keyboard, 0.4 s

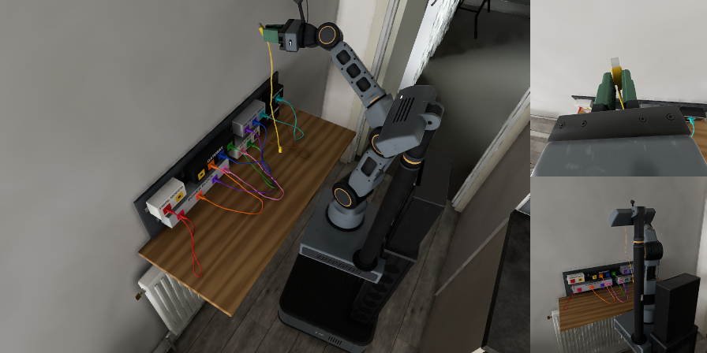R 10 525 1021, -93 12 36, 36 0 93, 14. Base. Camera 2099, 0 76 65, 100 0 0

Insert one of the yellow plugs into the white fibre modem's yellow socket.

> a49 s77 q5 x14
